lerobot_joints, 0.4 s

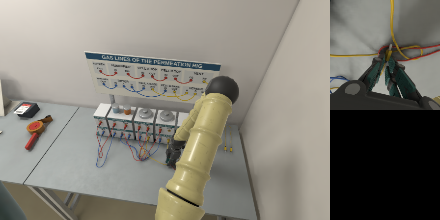R joints 124 41 -4 110 -39 -16 94, 579 -461 881, 1 17 -98, -100 3 0, 12. Torso joints 819. Camera -8 -194 1945, 69 -25 -68, -32 -95 3
{"j1.pos": 124.3, "j2.pos": 40.9, "j3.pos": -3.7, "j4.pos": 110.1, "j5.pos": -39.5, "j6.pos": -15.7, "j7.pos": 94.2, "grip.pos": 11, "t1.pos": 819.3}

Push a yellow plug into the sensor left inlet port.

{"j1.pos": 124.6, "j2.pos": 40.9, "j3.pos": -3.8, "j4.pos": 110.2, "j5.pos": -39.4, "j6.pos": -15.9, "j7.pos": 94.2, "grip.pos": 0, "t1.pos": 819.4}
